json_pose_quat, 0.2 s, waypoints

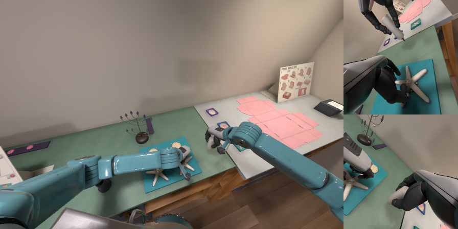R 478 -125 139, 0 0 -100, 87 49 0, 21, tips 16 28 125, 22 64 126, 4 62 125. L 405 2 47, 0 0 -100, -91 41 0, 17, tips 17 -24 107, 17 -69 108, 6 -43 74. Base. Head 10 44. Camera 130 14 646, 71 13 -70, 18 -98 0
{"right": {"position": [0.478, -0.125, 0.139], "rotation": [0.000, -0.503, -0.865, 0.002], "gripper": 0.021, "thumb": [0.016, 0.028, 0.125], "index": [0.022, 0.064, 0.126], "middle": [0.004, 0.062, 0.125]}, "left": {"position": [0.405, 0.002, 0.047], "rotation": [0.000, 0.544, -0.839, 0.000], "gripper": 0.017, "thumb": [0.017, -0.024, 0.107], "index": [0.017, -0.069, 0.108], "middle": [0.006, -0.043, 0.074]}, "base": [0.000, 0.000, 0.000], "head": [0.176, 0.769]}

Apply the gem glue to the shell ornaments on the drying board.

{"right": {"position": [0.478, -0.125, 0.140], "gripper": 0.006, "thumb": [0.017, 0.036, 0.123], "index": [0.020, 0.057, 0.124], "middle": [0.004, 0.061, 0.124]}, "left": {"position": [0.405, 0.001, 0.065], "rotation": [0.003, 0.544, -0.839, 0.002], "thumb": [0.017, -0.025, 0.107]}}
